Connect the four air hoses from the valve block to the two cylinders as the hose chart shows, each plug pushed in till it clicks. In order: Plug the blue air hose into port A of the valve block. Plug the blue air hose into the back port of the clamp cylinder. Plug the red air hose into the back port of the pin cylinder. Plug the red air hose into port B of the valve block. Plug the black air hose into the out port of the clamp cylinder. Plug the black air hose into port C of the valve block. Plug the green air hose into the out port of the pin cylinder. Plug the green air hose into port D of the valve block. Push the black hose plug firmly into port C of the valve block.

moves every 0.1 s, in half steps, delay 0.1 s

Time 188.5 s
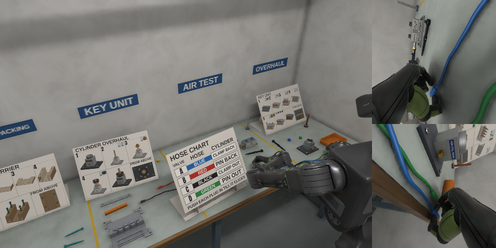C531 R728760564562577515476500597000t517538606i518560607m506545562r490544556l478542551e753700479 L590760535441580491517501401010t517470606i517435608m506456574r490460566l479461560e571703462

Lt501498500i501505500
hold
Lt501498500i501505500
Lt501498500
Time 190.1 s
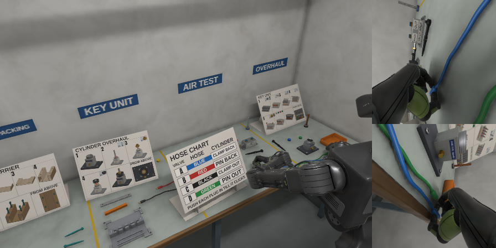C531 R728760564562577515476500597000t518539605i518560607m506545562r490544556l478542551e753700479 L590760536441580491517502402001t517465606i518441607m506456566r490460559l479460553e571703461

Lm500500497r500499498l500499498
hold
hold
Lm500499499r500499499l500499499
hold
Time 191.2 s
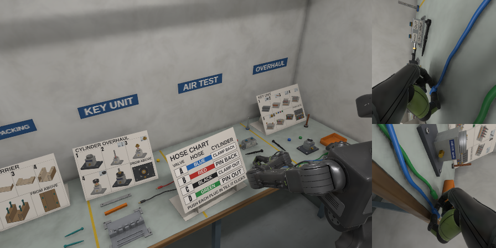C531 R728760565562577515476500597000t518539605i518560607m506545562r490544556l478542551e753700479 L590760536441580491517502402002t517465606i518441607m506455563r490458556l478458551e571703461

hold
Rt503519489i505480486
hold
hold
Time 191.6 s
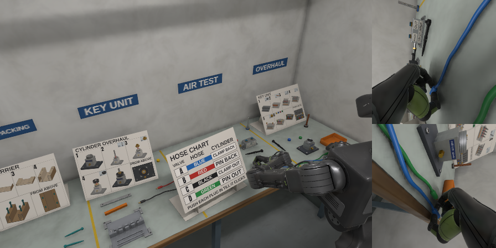C531 R728760565562577515476500597000t518539605i518560607m506545562r490544556l478542551e753700479 L590760536441580491517502402002t517465606i518441607m506455563r490458556l478458551e571703461

hold
hold
hold
hold
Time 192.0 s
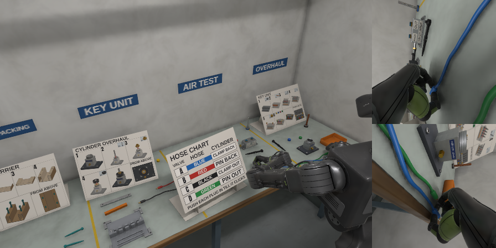C531 R728760565562577515476500597000t518539605i518560607m506545562r490544556l478542551e753700479 L590760536441580491517502402002t517465606i518441607m506455563r490458556l478458551e571703461

hold
hold
hold
hold
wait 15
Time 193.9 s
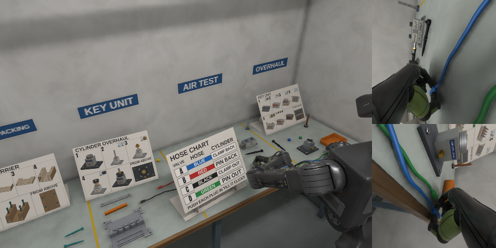C531 R728760564562577515476500597000t518539605i518560606m506545562r490544556l478542551e753700479 L590760536441580491517502402002t517465606i518441607m506455563r490458556l478458551e571703461

hold
hold
hold
R502486494497500512500e518482499 L500494498499500488500e486492499
R503472492494500526500 L502480500502498474500
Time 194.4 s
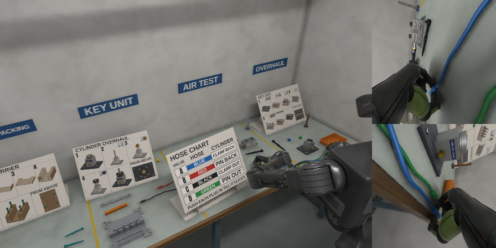C531 R728760564562577515476500597000t518539605i518560607m506545562r490544556l478542551e753700479 L590760536441580491517502402002t517465606i518441607m506455563r490458556l478458551e571703461

R504464496491502539500 L504470506507498459500
R500466496489502549500t503515493i504483489m500501500l501500500 L507468508511500449500t503483489i504517488r500499499
R498468500488500553500t502511496i503486492m500501499r500500499l501500499 L509470509510500445500t502487492i503513491m500500499l500500499
R494470502488500555500t502508497i503489493 L513472511510498445500t502491495i502510494
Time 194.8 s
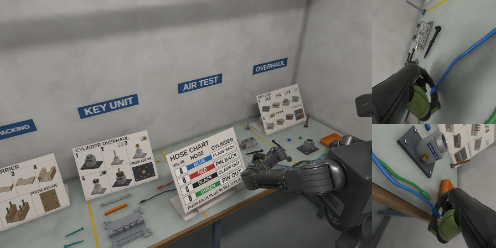C531 R728755564534593508477500597000t518539605i518560607m506545562r490544556l478542551e763692476 L592755537470595496518501402002t517465606i518442608m506455563r490457555l478458551e561701456

R488470507488502555500t502511495i503487492 L521472515510498445500t501491495e472496478
R480472507488502555500t502515492i503485490m500500501 L527472518510498445500l501500500
R472470504488502555500t502513493i500487492 L535470518510498443500t501490494m500500501r500500501l501500501
R464470500488502555500t503509495i498490494 L541472517510498443500t501487493i503512492
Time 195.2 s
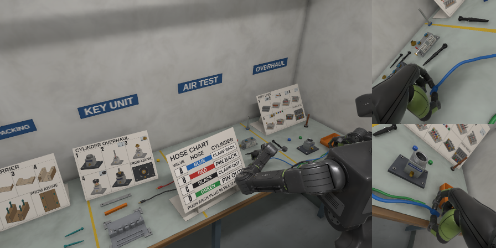C531 R723750565495600499478500598000t517538607i521559606m506546562r490543555l478542550e766688475 L599750542510599503520501402002t518466606i518442608m506455562r490457555l478458550e556701451

R456468497488502555500i502490495l500500501 L549470517510500445500t501488493
R446466496488500555500 L555468518510500445500t501491495i502509494
R437466492488500555500t501510495 L563466520510500445500
R429464489488500555500 L571464519510500445500
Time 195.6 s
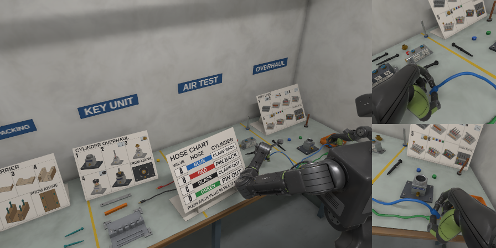C531 R714744565461592492479500598000t519537607i519559606m506546563r490543555l478542550e765689475 L610744546544589509520500402001t517465606i520442607m506455563r490457556l478458551e557704449

R421462485488500555500 L581464519510500447500
R415460484489500551500 L582460521511500449500e537518514
R421446489492500537500 L548444527508506463500
R430430499495498522500t502510495 L508422534505512478500t501490495i501510494
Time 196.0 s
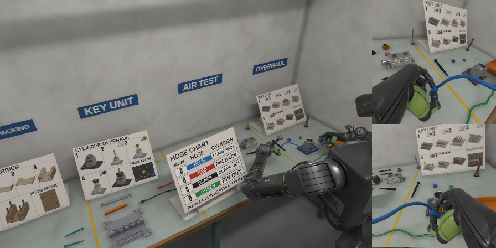C531 R696735562429569485479500598000t518537607i520559607m506546563r490543555l478542551e761696474 L628735551575565515520500402002t517465606i519442607m506455563r490457556l478458551e564708450

R440418506499498510500e492480529 L474406538503514490500t501490495
R446416508498500504500 L458402537502516496500t501491496
R453410509 L452396535500516500500
R453410509500500502500 L456396533500514500500i502509494
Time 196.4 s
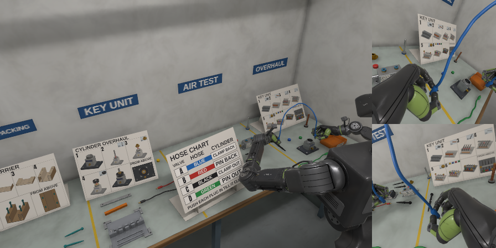C531 R681717564422560483479500598000t518537607i520559607m506546563r490543555l478542551e758692481 L625714560582556507509500400002t517466606i518442607m506455563r490457556l478458551e562696461

R451410511 L456394531500510500500
R449410511500498502500 L456396529500508498500
R447408510 L456394527500506498500
R447406510500500502500 L455394523
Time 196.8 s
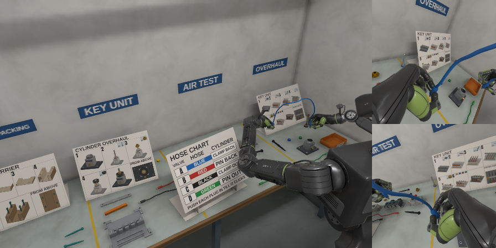C531 R672700566421559483478500598000t518537607i520559607m506546563r490543555l478542551e755688487 L617695566583556502502500400002t517466606i519442607m506455563r490457556l478458551e562686468

R447404512 L453394521
R445404512500500502500e457460547 L455394517502498500500
R443402512500500502500e453454547 L457392515502496498500
R443402512500500502500 L457394511500492498500
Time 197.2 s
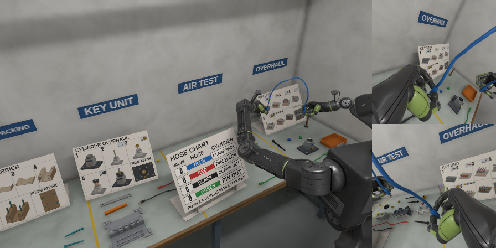C531 R659678570420557482478500598000t518537607i520559607m506546563r490543555l478542551e745678499 L606670571584555501501501400002t517466606i519442607m506455563r490457556l478458551e562668475

R447406510500500502500 L458400507500490500500
R451416509500500502500t502511494i500491495 L462410505500490500500
R462436507500500502500 L472430502500490500500e502446504
R474456504 L482450499500492500500
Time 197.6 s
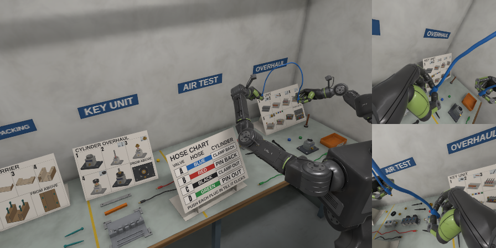C531 R648659573419556482478500598000t518537607i518559606m506546563r490543555l478542551e735669506 L598650574584554506507500400002t517466606i519442607m506455563r490457556l478458551e562655476

R488476501 L490474497
hold
hold
hold
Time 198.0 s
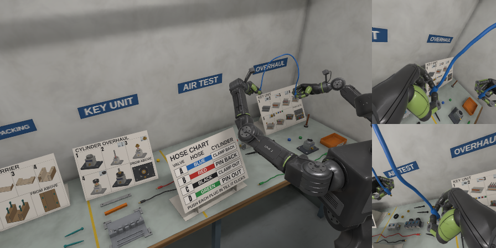C531 R646656573419556482478500598000t519537607i518559606m506546563r490543555l478542551e733667507 L596645574584554508510500401002t517466606i519442607m506455563r490457556l478458551e562653476

hold
R500496496
L500498494
R500496496
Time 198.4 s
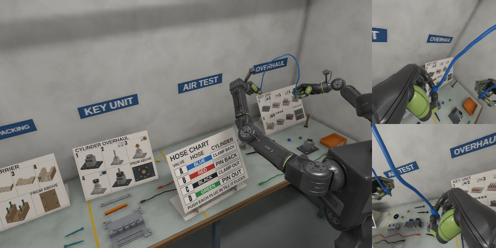C531 R646656574419556482478500598000t519537607i518559606m506546563r490543555l478542551e733667507 L596645574584554509510500400002t517466606i519442607m506455563r490457556l478458551e562653476

hold
hold
hold
B500503499
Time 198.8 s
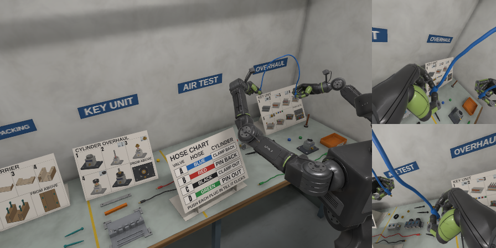C531 R646655573419556482478500598000t519537607i518559606m506546563r490543555l478542551e733667507 L596645574584554509510500401002t517466606i519442607m506455563r490457556l478458551e562653476

B499509497
B499516494
B498523492
R491496493 B498529490
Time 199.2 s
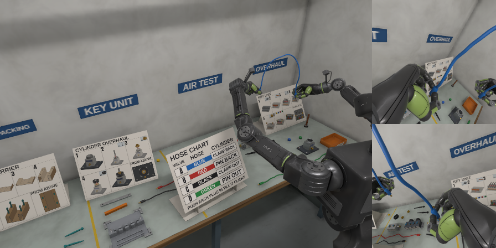C531 R644655572419556483479500598000t519537607i518559606m506546563r490543555l478542551e729667504 L594645573584554507509500400002t517466606i519442607m506455563r490457556l478458551e557653476

Ri502491496 B497535488
B497541485
B497546483
B497550482
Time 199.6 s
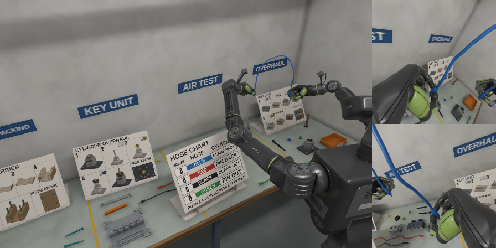C531 R635655568418556486483500599000t519537607i519559607m506546563r490543555l478542551e716667496 L585645571584554504505500400002t517466606i519442607m506455563r490457556l478458551e543653475

B497555481
B497559480
B496562478
B496564477
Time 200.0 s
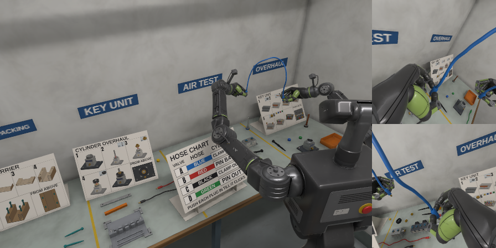C531 R621655562417556491489500599000t519537606i519559607m506546563r490543555l478542551e697667485 L571645569584554499499500400002t517466606i519442607m506455563r490457556l478458551e524653475

B496566476
B496567476
B496568476
B496568476
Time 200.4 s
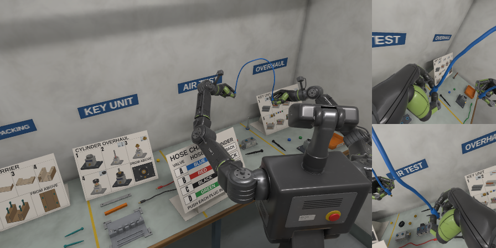C531 R606655557417556496495500600000t519537606i519559607m506546563r490543555l478542551e681667477 L557645567584554494493500400002t517466606i519442607m506455563r490457556l478458551e507653476

B496568476
B496567477
B496564477
Rt501511493 B496561478
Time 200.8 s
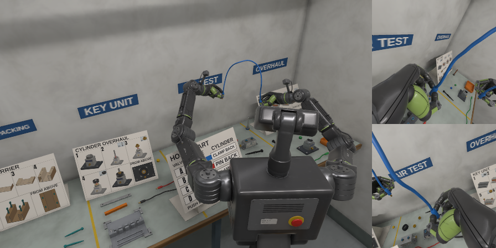C531 R588655553417556502502500600000t519537606i519559607m506546563r490543555l478542551e657667467 L540645566583554488486500401002t517466606i519442607m506455563r490457556l478458551e484653479

B496558479
B497555481
L502498495 B497550483
B497545484
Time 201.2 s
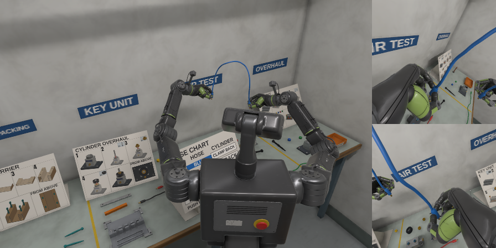C531 R573655550417556507509500600000t519538606i519560607m506546563r490543555l478542551e636667460 L526645566582554483479500402002t517466606i519442607m506455563r490457556l478458551e464653483

B497540486
B498535488
B498529490
B498522492
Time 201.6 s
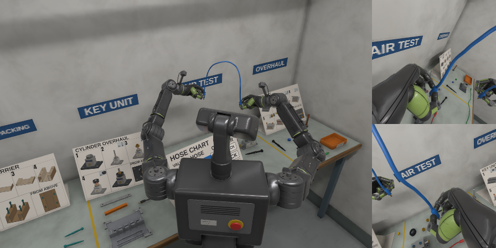C531 R562655549418556511513500599000t519538606i519560607m506546563r490543555l478542551e622667456 L515645566582554479475500403002t517466606i519442607m506455563r490457556l478458551e450653486

B499515494
B500508497
hold
hold
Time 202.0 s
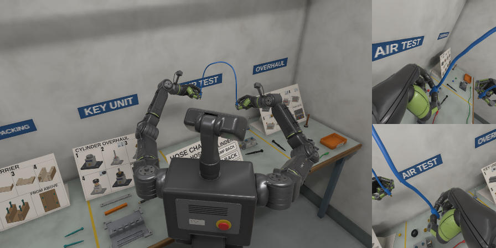C531 R557655548418556512515500599000t519538606i519560607m506546563r490543555l478542551e616667454 L511645567581554478473500404002t517466606i519442607m506455563r490457556l478458551e445653488

hold
hold
hold
hold
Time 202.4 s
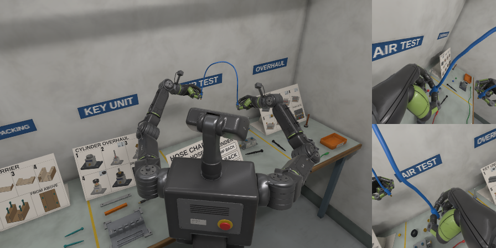C531 R558655548418556512515500599000t519538606i519560607m506546563r490543555l478542551e616667455 L512645567581554478473500404002t517466606i519442607m506455563r490457556l478458551e445653488

hold
hold
hold
hold
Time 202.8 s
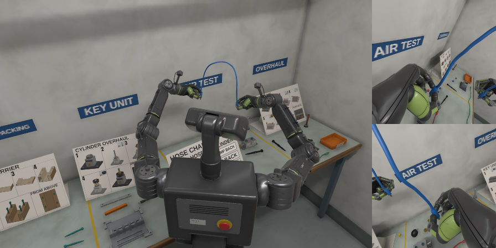C531 R558655548418556512515500599000t519538606i519560607m506546563r490543555l478542551e616667455 L512645567581554478474500404002t517466606i519442607m506455563r490457556l478458551e445653488

R500516500 L493522490500498500500
R501538506501500502500 L487550486500496500500
R501560513 L481578482501494497500t500490495i502510494
R500572513501498502500 L479592479501494497500t500491495
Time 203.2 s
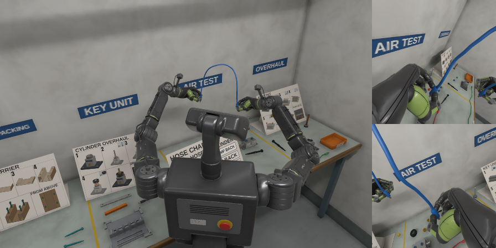C531 R558659549418555512515499599000t519538606i519560607m506546563r490543555l478542551e615669454 L511651566581554479475500403002t517466606i519442607m506455563r490457556l478458551e441658487

R500580513503498501500 L476604476499494498500t500490495
R500584513504500503500 L475606474501494497500t501491495
R497584512 L475608474501492497500e458570462
R497584512501500502500 L476608476501492497500e464562461
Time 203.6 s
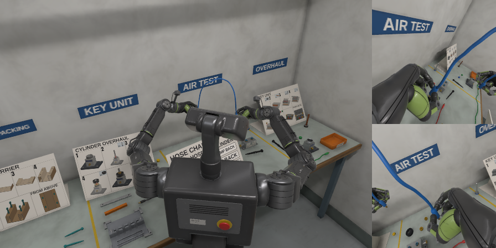C531 R559679553417554512514498599000t519538606i519560607m506546563r490543555l478542551e612681452 L505675561583553484481501402002t517466606i519442607m506455563r490457556l478458551e428680478

R496582511502500504500t501513493i501489495 L476610476499494498500
R497584508t501510494i501491496 L476610476499494498500
R496584506503500501500 L476608476501492497500
R494582505504500503500 L476608478501492497500
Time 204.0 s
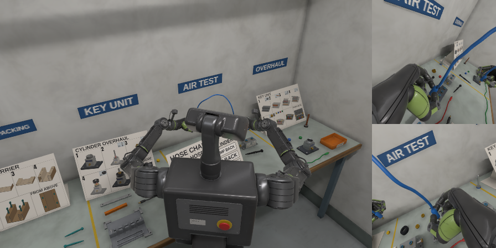C531 R558695555416552513513498599000t518538606i518560607m506546563r490543555l478542551e609687451 L500696557585552488486501401002t517466606i519442607m506455563r490457556l478458551e424689471

R494582505 L475610479501494497500
R494580505501500502500t501513493i502489494 L475606479501494497500
R493574503503500501500t502515491i503487492e467522504 L477602480500494500500
R494566501t502517490i503485491e469518505 L481590482500494500500
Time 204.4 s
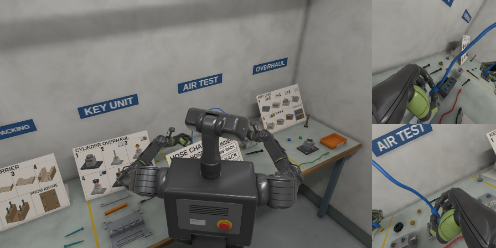C531 R556715557415551513513497599000t518538605i519560607m506546563r490543555l478542551e601696451 L494723553586550494491502400002t517466606i519442607m506455563r490457556l478458551e422703460

R496552500501502502500t503518488i501482489e473514508 L484570485
R496534500t504518488i498481487 L489546490500496500500
R499516498t504515492i502484490m500500499 L495522494
Rt504510495i502488493l500501499
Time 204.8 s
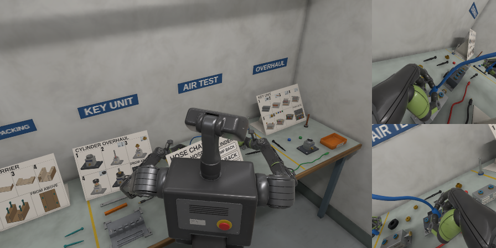C531 R555726558414550514513496599000t517540604i519560607m506546563r490543555l478542551e597699451 L491737551586550496495502400002t517466606i519442607m506455563r490457556l478458551e424708456

R501496497t503508497i501490495
Rl501500500
hold
hold
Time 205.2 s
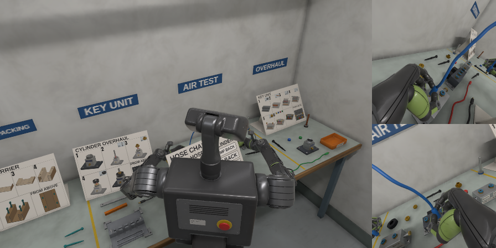C531 R555726558414550514514496599000t518539605i518560608m506546562r490543555l478542550e597698451 L491737551586550497495502400002t517466606i519442607m506455563r490457556l478458551e424708456

L502496499
L500494500
hold
hold
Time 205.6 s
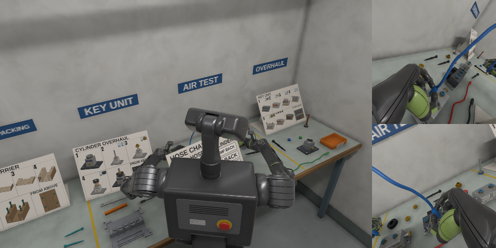C531 R555726558414550514514496599000t518538605i518560608m506546562r490544555l478542550e597698452 L491737551586550496495502400002t517466606i519442607m506455563r490457556l478458551e424708457

hold
hold
hold
hold
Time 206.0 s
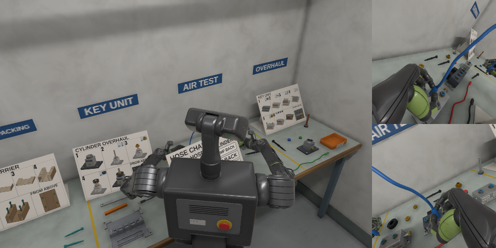C531 R555726558414550514514496599000t518538605i518560608m506546562r490544555l478542550e597698451 L491737551586550496495502400002t517466606i519442607m506455563r490457556l478458551e424708457

hold
L522498499502500499500
L543498498
L554496497502500499500
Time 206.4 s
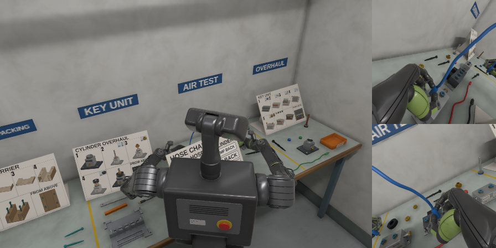C531 R555726558415550514514496599000t518538605i518560608m506546562r490544555l478542550e597698451 L492737551587550497495503400002t517466606i519442607m506455563r490457556l478458551e425708457

L550496499e523498516
L540504501
L526508503
L514510502
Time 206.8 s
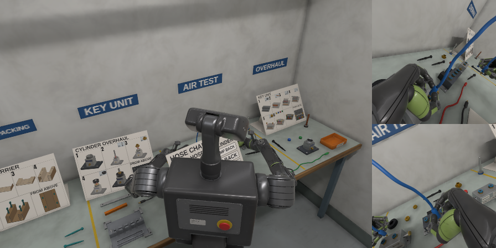C531 R555726558414550514514496599000t518538605i518560608m506546562r490544555l478542550e597698451 L504738552587550497495503400002t517466606i519442607m506455563r490457556l478458551e431709460

L508506503
L505504502
L504504500
L504504500
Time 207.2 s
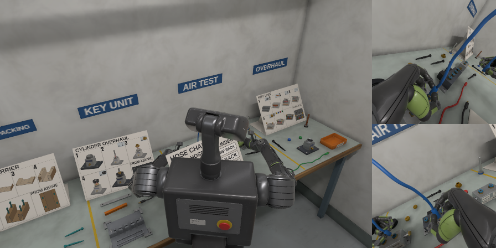C531 R555726558414550514514496599000t518538605i518560608m506546562r490544555l478542550e597698451 L505740553587550497495503400002t517466606i519442607m506455563r490457556l478458551e433709460

L505504502
Rt502508496i502489493m500500501r500500501 L503504501
L499502498
L496504495
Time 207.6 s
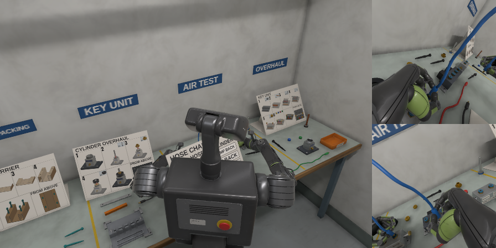C531 R555726558414550514514496599000t518538605i518560608m506546562r490543555l478542550e597698451 L506741554587550497495503400002t517466606i519442607m506455563r490457556l478458551e435709461

L494504496
L494506496
Lt500489495i502511493
L498504496t500487493i502513491
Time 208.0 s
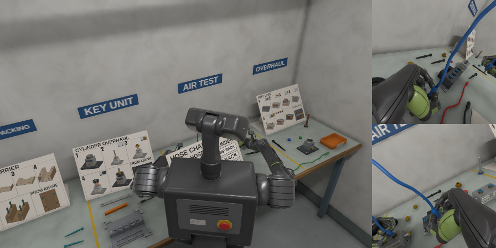C531 R555726558414550514514496599000t519538605i518560607m506546563r490543556l478542551e597698451 L505742554587549497495503400002t518466606i519442607m506455563r490457556l478458551e435710460

Lt501484492i503515490
Lt501482490i503517488
Lt501480488i501518487
Lt502479487i503519486
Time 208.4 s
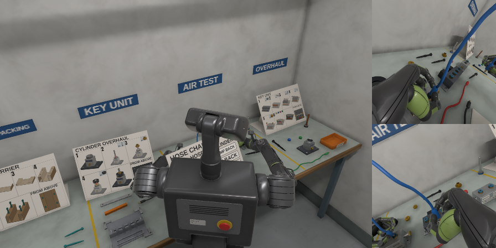C531 R555726558414550514514496599000t519538605i518560607m506546563r490543556l478542551e597698452 L505742553587549497495503400002t517466606i520443607m506455563r490457556l478458551e435710460

hold
hold
L499500494501500511500
L499498494501500522500
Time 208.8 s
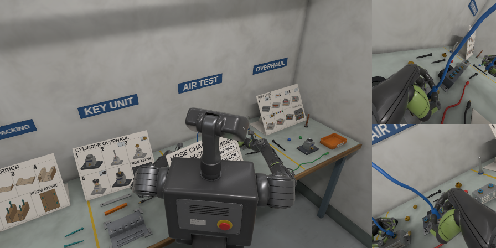C531 R555726558414550514514496599000t519538605i518560607m506546563r490543556l478542551e597698452 L505742554587550497495503400002t517466606i519443607m506455563r490457556l478458551e435710460

L497498495503500525500
L497498495503500525500
L496498495501498517500
hold
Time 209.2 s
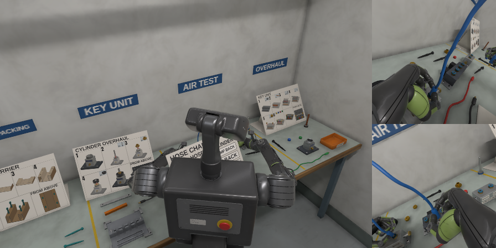C531 R555726558414550514514496599000t519538605i518560607m506546563r490543556l478542551e597698451 L505743553578563498494504400001t517465606i519443607m506455563r490457556l478458551e431706463

hold
hold
hold
L496500497
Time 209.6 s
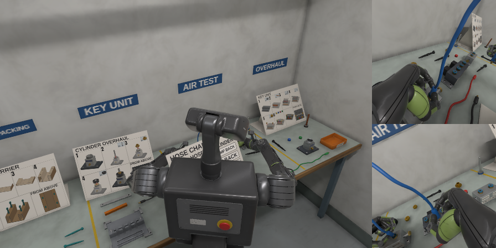C531 R555726558414550514514496599000t519538605i518560607m506546563r490543556l478542551e597698451 L505743553576565499495504400001t517465606i519443607m506455563r490457556l478458551e430705463

L496506495
L495512494
Rt500509497 L494516492
L492518493
L492520493
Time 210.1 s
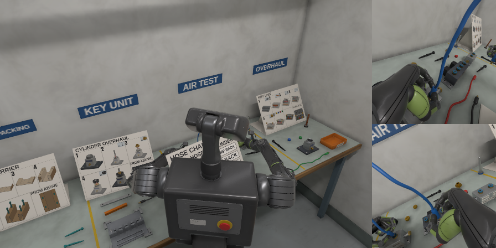C531 R555726558414550514514496599000t518538605i518560607m506546563r490543556l478542551e597698451 L505743553576565499495505400001t517465606i519442607m506455563r490457556l478458551e430705463

L494520492
hold
L493520490
hold
